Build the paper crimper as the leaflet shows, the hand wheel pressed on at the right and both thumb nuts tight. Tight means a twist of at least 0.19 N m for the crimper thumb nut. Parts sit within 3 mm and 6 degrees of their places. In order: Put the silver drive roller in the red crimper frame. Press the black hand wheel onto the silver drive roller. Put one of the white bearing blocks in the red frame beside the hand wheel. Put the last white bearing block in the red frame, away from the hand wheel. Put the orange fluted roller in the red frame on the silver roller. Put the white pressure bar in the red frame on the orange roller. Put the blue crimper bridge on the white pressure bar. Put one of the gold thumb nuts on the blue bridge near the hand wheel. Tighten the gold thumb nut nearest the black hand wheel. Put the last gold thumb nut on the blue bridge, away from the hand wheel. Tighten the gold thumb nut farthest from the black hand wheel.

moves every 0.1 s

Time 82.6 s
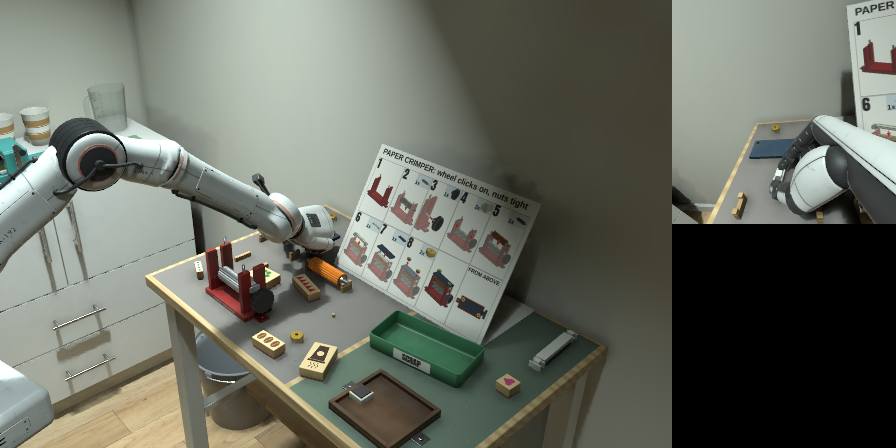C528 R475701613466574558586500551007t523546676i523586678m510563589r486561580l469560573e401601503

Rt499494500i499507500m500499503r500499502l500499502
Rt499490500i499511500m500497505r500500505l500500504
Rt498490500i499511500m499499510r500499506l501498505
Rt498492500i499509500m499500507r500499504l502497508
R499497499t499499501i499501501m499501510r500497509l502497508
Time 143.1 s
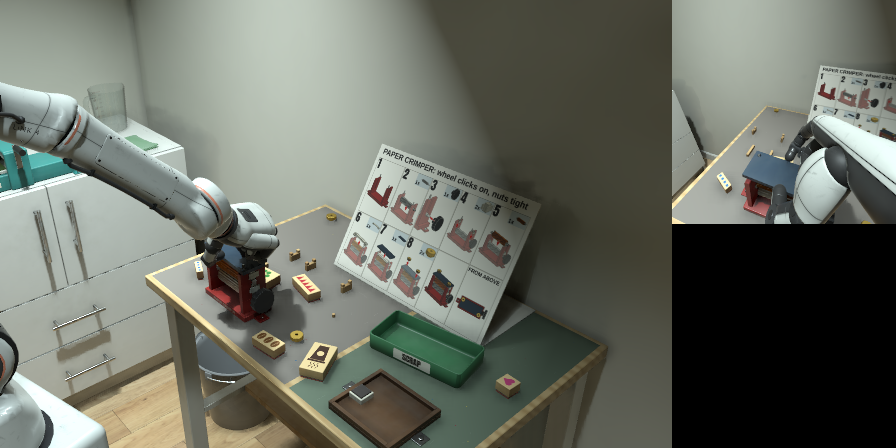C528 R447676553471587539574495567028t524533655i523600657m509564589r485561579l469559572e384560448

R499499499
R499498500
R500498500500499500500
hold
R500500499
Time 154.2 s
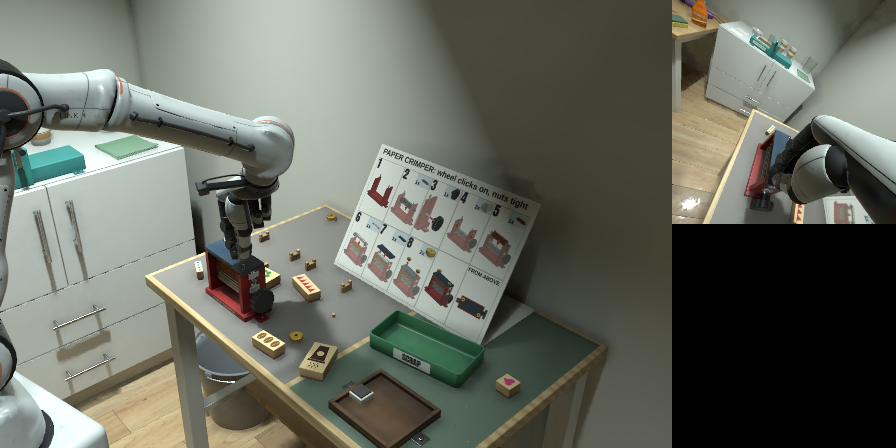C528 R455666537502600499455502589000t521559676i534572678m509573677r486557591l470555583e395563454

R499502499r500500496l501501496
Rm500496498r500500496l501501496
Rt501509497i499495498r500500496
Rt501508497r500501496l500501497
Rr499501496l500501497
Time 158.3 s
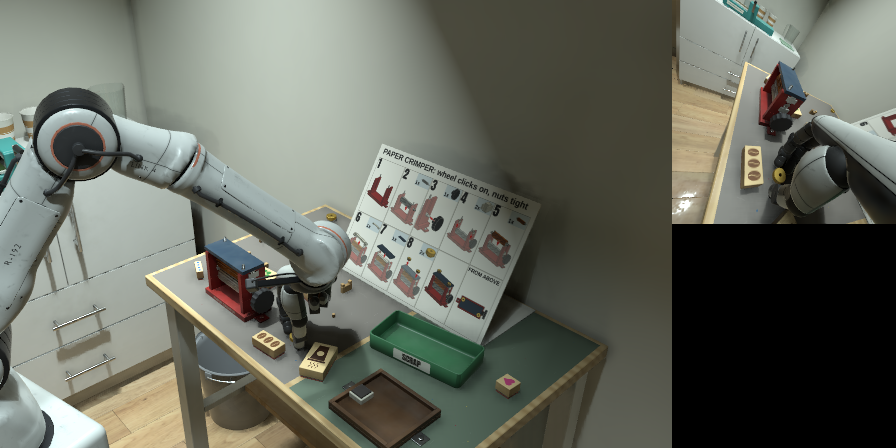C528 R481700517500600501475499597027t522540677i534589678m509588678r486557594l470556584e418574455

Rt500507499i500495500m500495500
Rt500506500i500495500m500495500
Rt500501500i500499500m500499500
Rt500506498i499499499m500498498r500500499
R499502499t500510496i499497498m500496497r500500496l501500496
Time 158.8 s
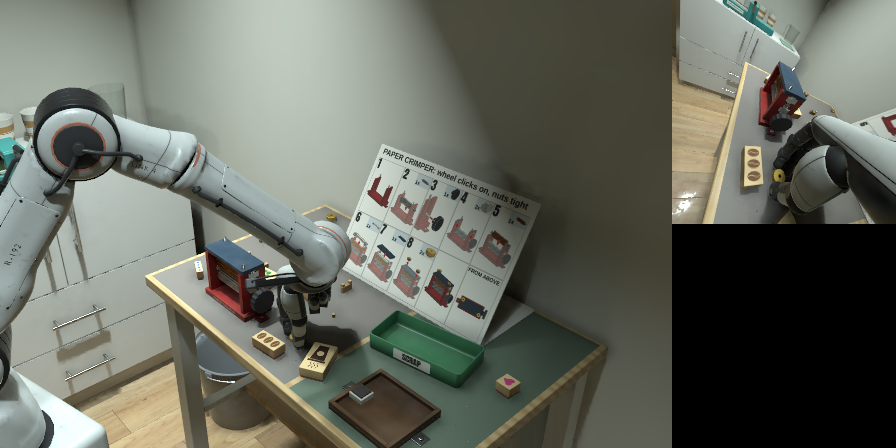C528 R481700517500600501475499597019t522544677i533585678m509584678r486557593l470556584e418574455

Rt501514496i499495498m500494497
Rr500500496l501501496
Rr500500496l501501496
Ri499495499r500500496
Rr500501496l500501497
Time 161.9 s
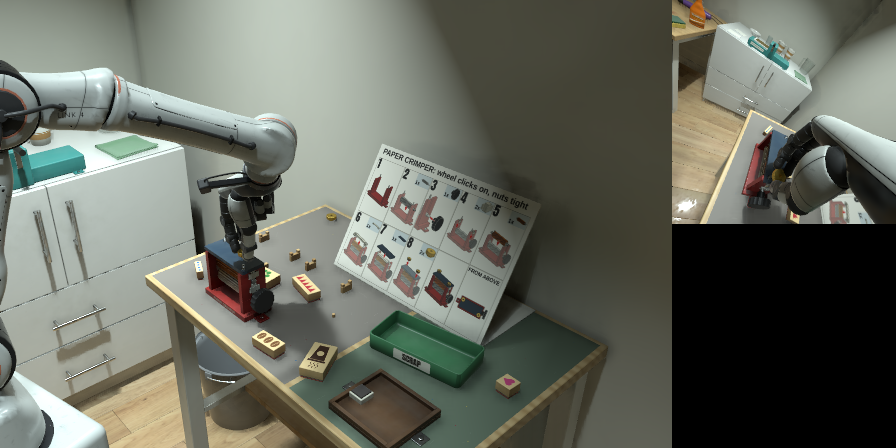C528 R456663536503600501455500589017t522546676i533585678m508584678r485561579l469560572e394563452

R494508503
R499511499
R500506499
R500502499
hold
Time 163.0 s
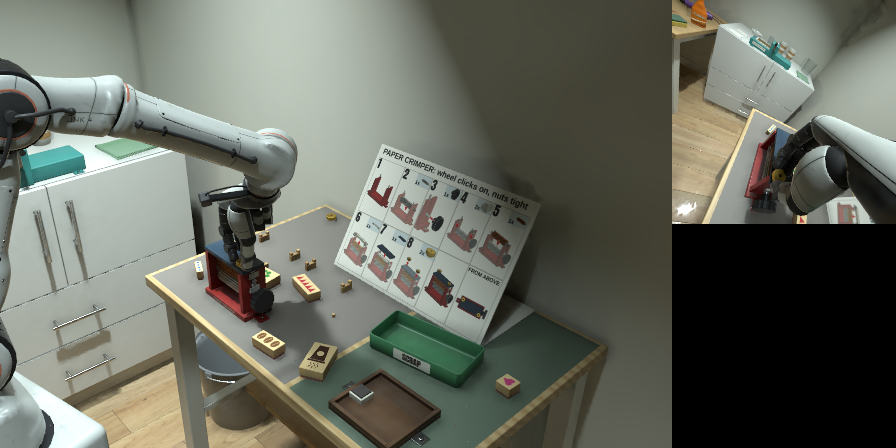C528 R455670537501600502454499589016t521546676i534584678m509584678r485561579l469560572e396564454

R500504499501508500500
R499501499501516499500
R499500499500519499500
R499500499500520500500
R500500499500520500500
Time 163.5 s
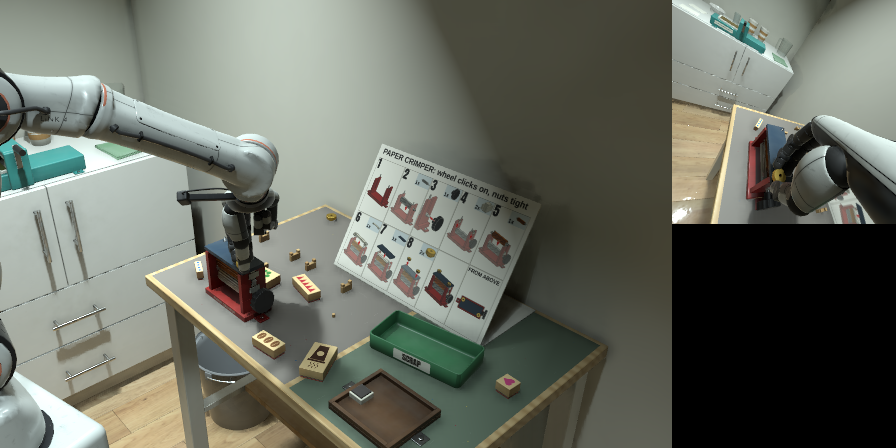C528 R455670537501600502483499599016t521546676i534584678m509584678r485561579l469560572e390562450

R500500499500519499500
R499500499500519499500
R499500499500520499500
R500500499500520499500
R499500499500519499500
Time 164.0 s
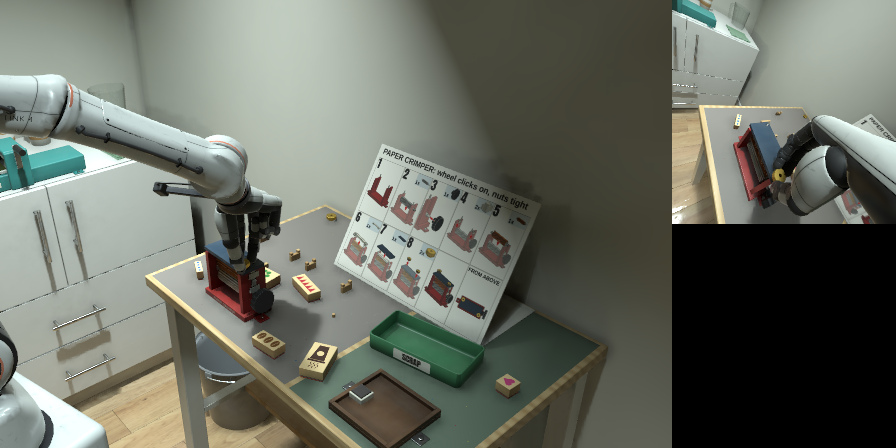C528 R455670538502600501520499598016t521546676i534584678m509583678r485561579l469560572e382560445

R499500499500519499500t502514497
R499500499500518499500
R500500499500511499500
hold
hold
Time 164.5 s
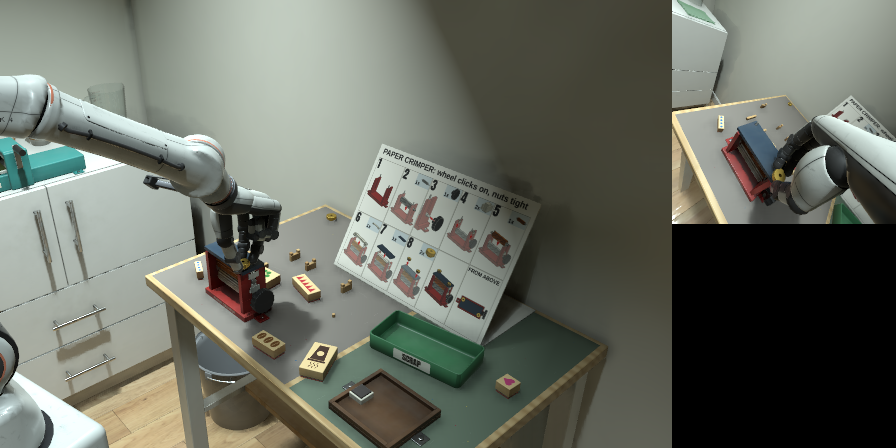C528 R455670538503600501540498592016t521546677i534584678m509584678r485561579l469560572e377559442

hold
Rt501507498i499497499m500497499
Rt499500500i500499500m500499500
Rt500499500i500501500m500501500
Rt500498500i500502500m500502500
Rt500498500i500502500m500502500
Rt500498500i500503500m500503500
Rt500496500i500506500m500506500r500498505l501497503
Rt500498500i500505500l500498504
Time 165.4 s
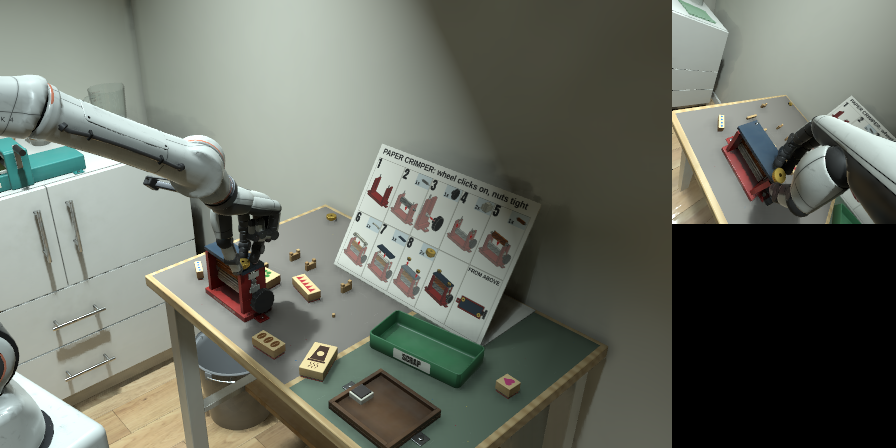C528 R455670537503600501540498592024t521543677i534588678m509587678r485561579l469559573e377559442

Rr500498510l501497508
Rr500498507l501500505
R500499501500500501500r500500505l501500503
R501499503500500502500r500500503l501500502
R499499508499499502500r500500503l500500502
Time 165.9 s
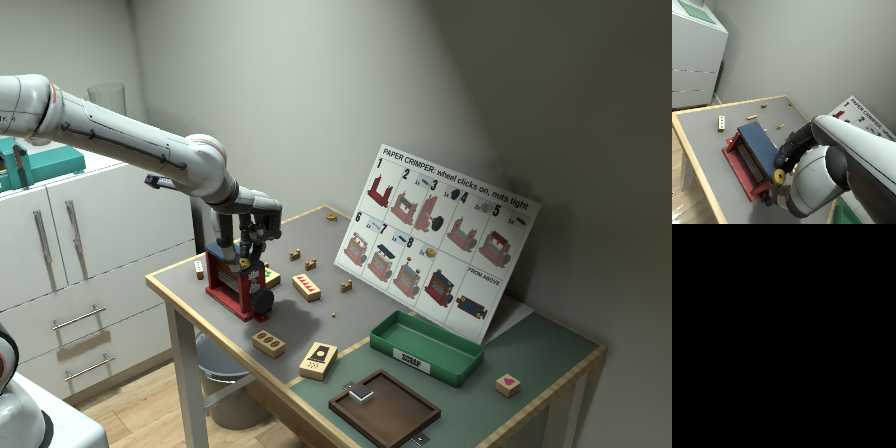C528 R455670538502600501540499592030t521541677i534592678m509592678r486558590l469557581e378559443

R492499514500498501500l500500502
R492499520500497500500t501502500r500499502l500500502
R499499523500496500500
R509499520501495500500t501507499l501499501
R519499513501496500500t499509498l501499501
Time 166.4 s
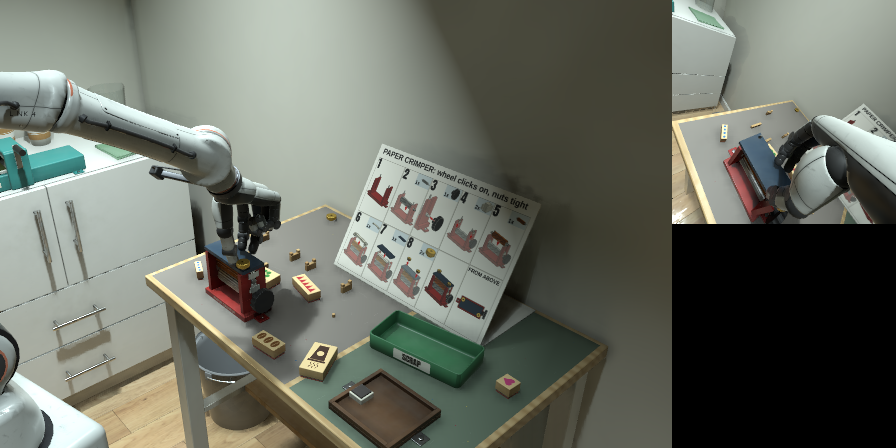C528 R454670548500600499534501594033t525538678i534592678m509592678r486557594l469556584e383560448

R522498502501496500500t496507498
R520498489501495499500t492505498
R511499480501495499500t495500500
R500500477501496500500t496497501
R490499481500496500500t498495501
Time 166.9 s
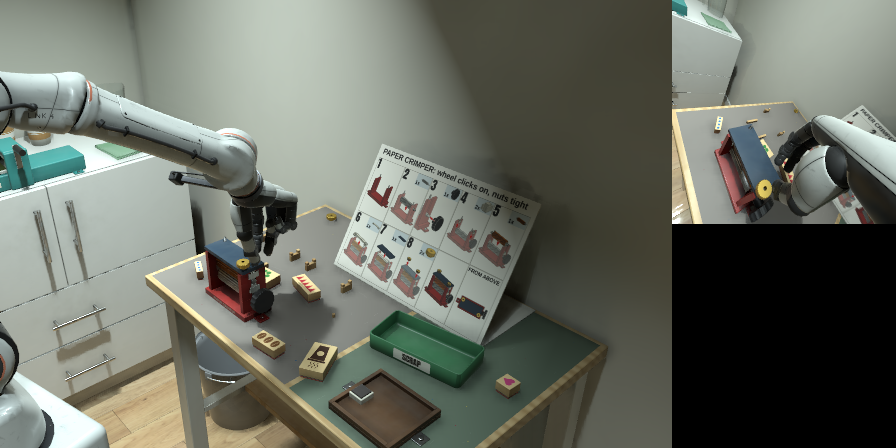C528 R461670544501600500527500596023t520548675i534592678m509592678r486557594l470555584e386561449

R481500487500496500500t501494501
R477500497500496500500t504493501
R477500507499496501500t507495502
R484500516499496501500t508500501
R494500522500496500500t507504500
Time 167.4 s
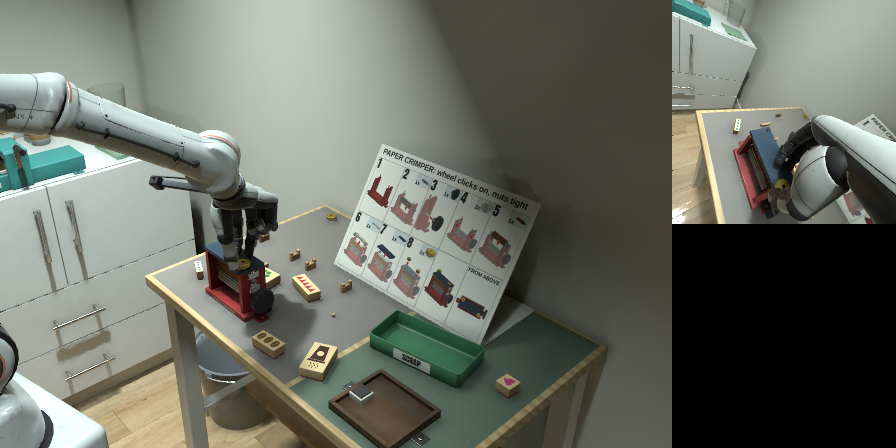C528 R452670542501600500519500598037t521534678i534592678m509592678r486557594l470555584e382560446

R505500521500496500500t504507499
R516499517500496500500t500508499
R521499507501496500500t497508499
R522499494501496500500t492506499
R515499483501496500500t491501499
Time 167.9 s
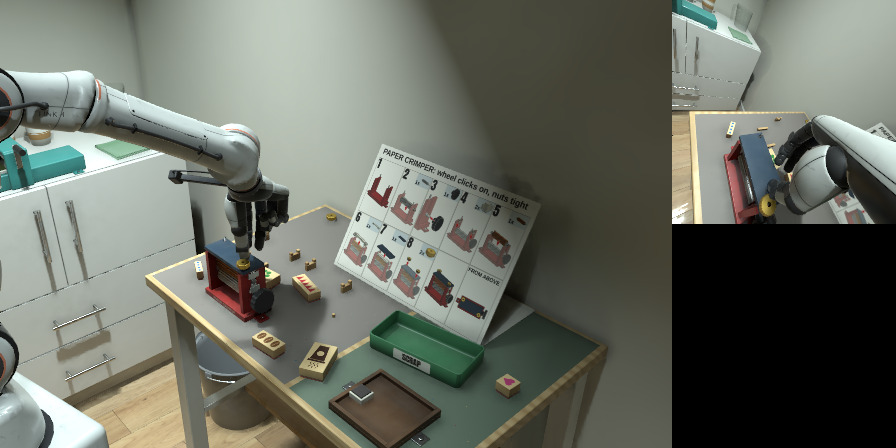C528 R458670548500600500512500599023t526547676i534592678m509592678r486557594l470555584e389562452

R505500477501496500500t493496500
R494499478500496500500t495491502
R484500483499496500500t499489502
R479501493499496500500t502489502
R476501503499496500500t506492502
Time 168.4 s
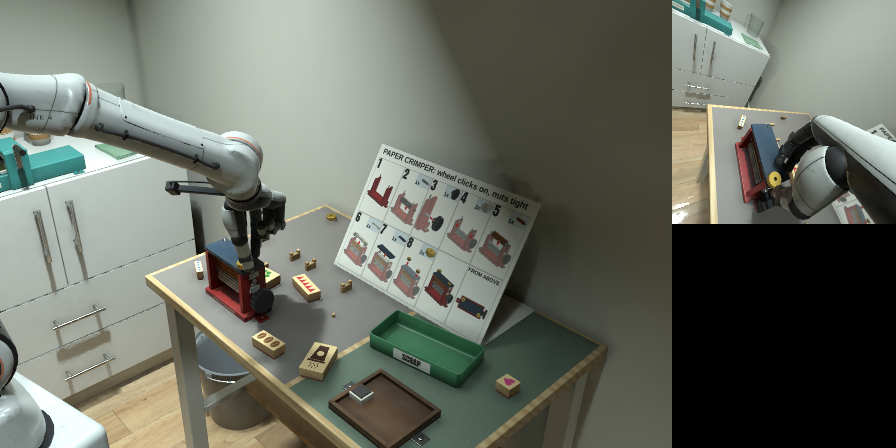C528 R456670540501600500505500600029t514542676i534592678m509592678r486557594l470555584e386560448

R481501513500496500500t508498501
R490500520500496501500t507503500
R501500521500496501500t504507499
R512499519500495500500t501508499
R519499510500495500500t497509499
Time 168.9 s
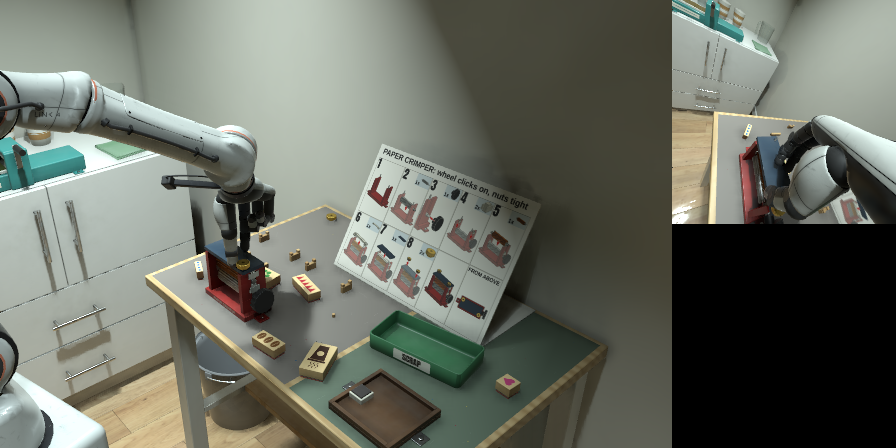C528 R451670547500600500497500600036t527535677i534592678m509592678r486557594l470555584e389562453

R523499498501496500500t492508499
R519498486501496499500t490502500
R509499478500496499500t492497500
R498500477500495500500t494491502
R488501480500495500500t498489502
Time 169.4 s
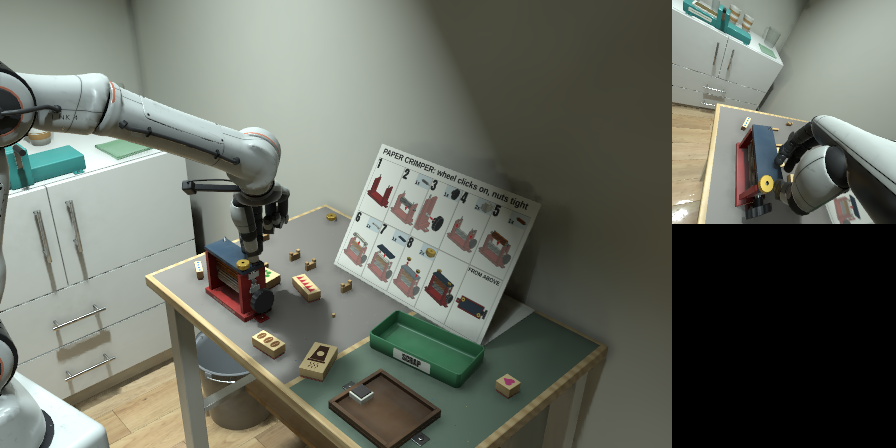C528 R459670544501600500490500599021t518550675i534592678m509592678r486557594l470555584e392562452

R481501489499496500500t502489502
R477501499499497501500t506492502
R479501509499496501500t508497501
R486500518500496501500t508503500
R497500522500496500500t505507499
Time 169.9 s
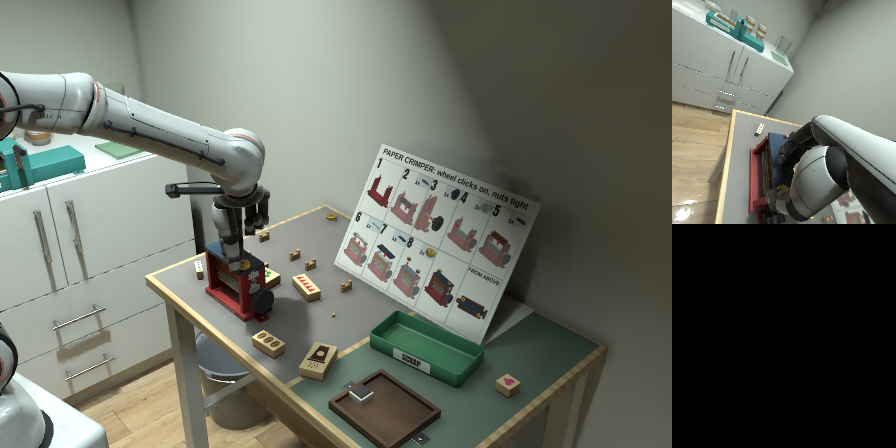C528 R449670542501600500482500598039t520532678i534592678m509592678r486557594l470555584e389562451

R508500521500496500500t501510499
R516499513500496500500t497509499
R522499502501495500500t492509498
R522499490501495499500t489503499
R514500480501496500500t492498500
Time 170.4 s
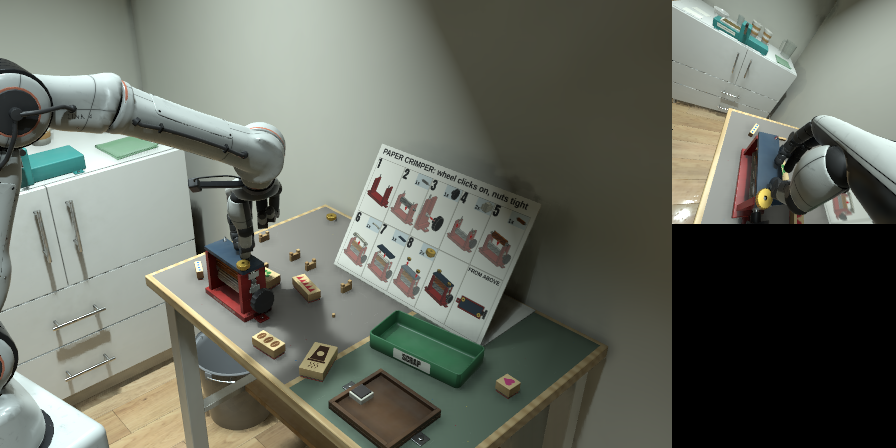C528 R456670548500600500474500596020t524551674i534592678m509592678r486557594l470555584e396564457

R503500476500496500500t494491502
R492500477500496500500t499490502
R488501482499496500500t502489502
R493502488499496500500t505492502
R499501494499496500500t505496501
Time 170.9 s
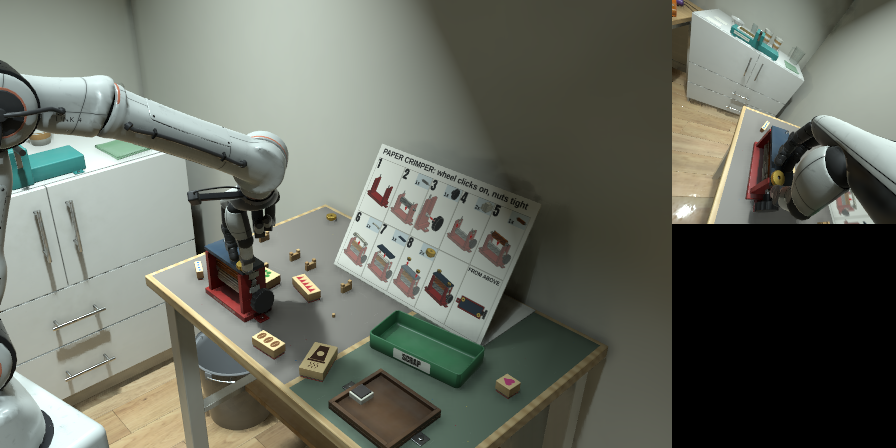C528 R455670538501600501467500594032t519539676i534592678m509592678r486557594l470555584e394563453

Rt503501500
Rt501503500
hold
hold
R510499506t500497500i500504500m500504500
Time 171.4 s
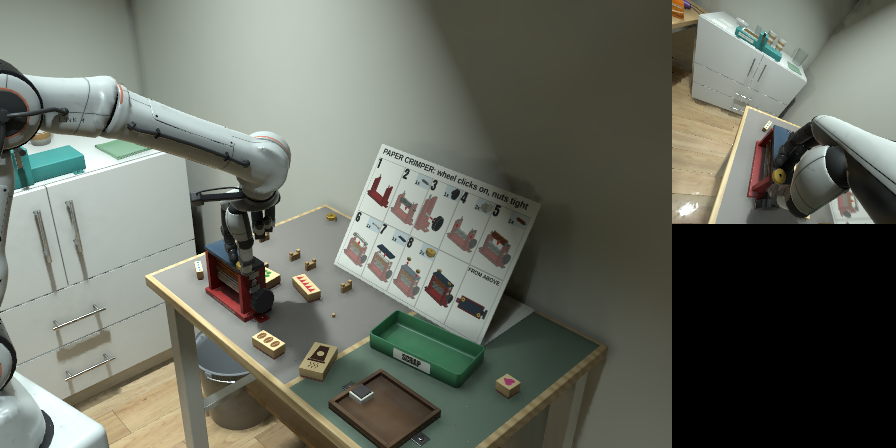C528 R455670537501600500465500594030t521540677i534592678m509592678r486557594l470555584e395563453

R517499513
R507499517500498500500
R492499516500496500500
R487499505500495499500
R489499492501495500500
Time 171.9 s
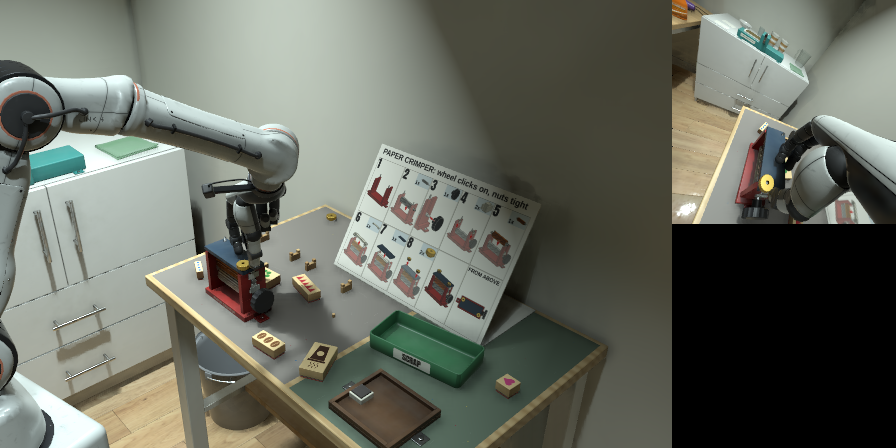C528 R456670544501600499460501592040t519534677i534596678m509596678r486557594l470555584e399565458

R486499487501495501500
R483499489500495501500t505503500
R480500496500495500500t507505499
R481500499500495500500t507507499
R490500491500495501500t505509498
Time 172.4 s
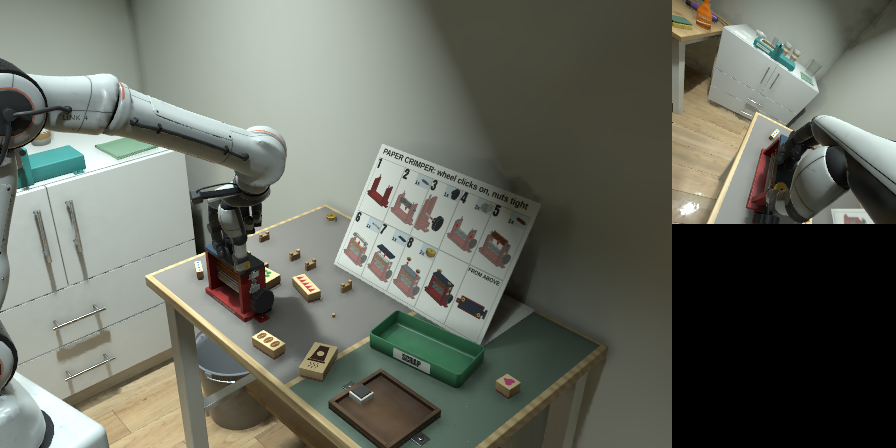C528 R450670540502600500452501588043t522531677i534596678m509596678r486557594l470555584e394564455

R503500484500495501500t502508499
R523500497500495501500t499501500
R535500517499494501500t497498501
R519501523499494501500
R495500517500495500500t498498500
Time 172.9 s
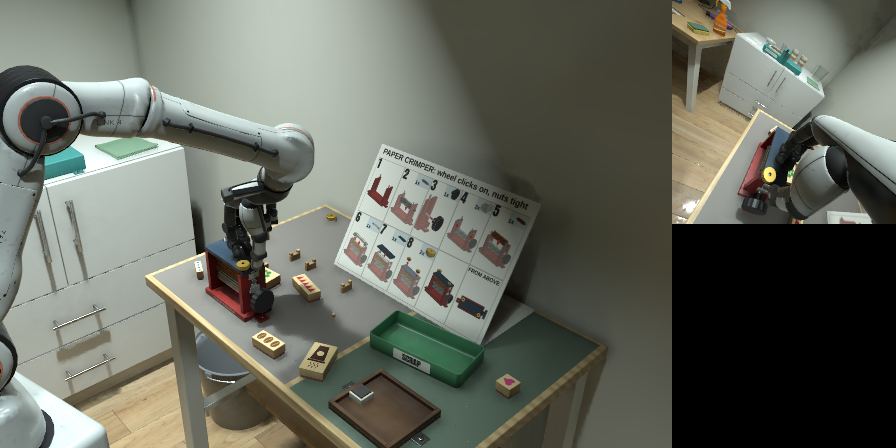C528 R457670543500600499442500582037t522537677i534596678m509596678r486557594l470555584e404568461

R486498502500495499500
R490499489500495499500
R490500485501495500500t503502500
R486500486501495501500t506503500
R482500491500495501500
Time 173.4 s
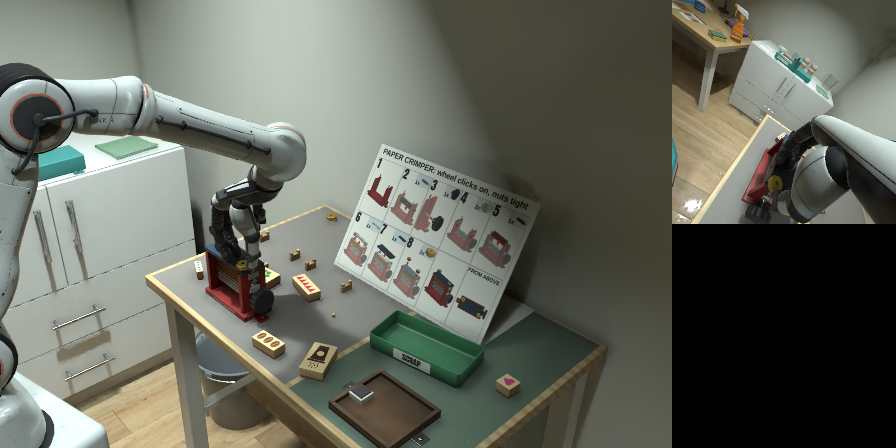C528 R452670540501600500434501575043t517532677i534596678m509596678r486557594l470555584e401567459

R482500495499495501500t507507500
R492500490499495501500t505509499
R506500484500495500500t501505499i500499500m500499500
R516500493500495501500t499505499i499496500m500496499r500500499l500500499
R520500506500495501500t498508498i499494499m500494498r500500496l501501497
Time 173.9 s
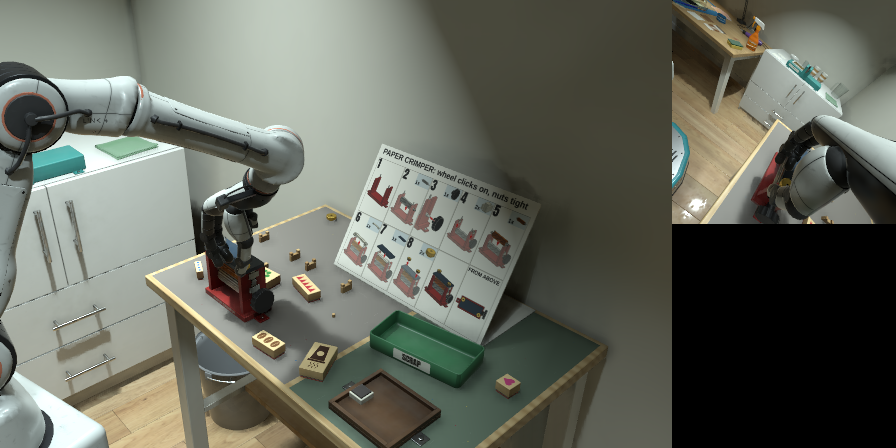C528 R451670535501600500427500569034t524539676i534595678m509595678r486557594l470555584e401567459

R514501509t498501500i500499500m500499500r500501500l501500500
Rt499497501m500502501l500500502
R499499500t499494501r500500502
Rt499497500l500500501
Rt500502500i500497500m500497500
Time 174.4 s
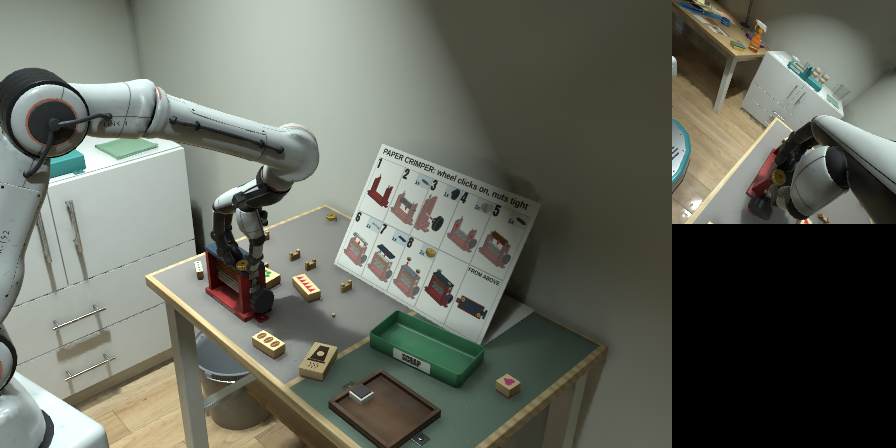C528 R454670538500600500426500567034t522539677i534594678m509594678r486557594l469556585e405569462

Rt500508499i500497499m500497499r500500499l501500499
R500500499501500501500t500501500i500498500m500498500r500500501l501500500
Rt500504499i500497499m500497499r500500499l500500499
R500500499t501512497i499493499m500493498r500501496l500501497
Rt502519495i499491498m500491497r500500496l501500496
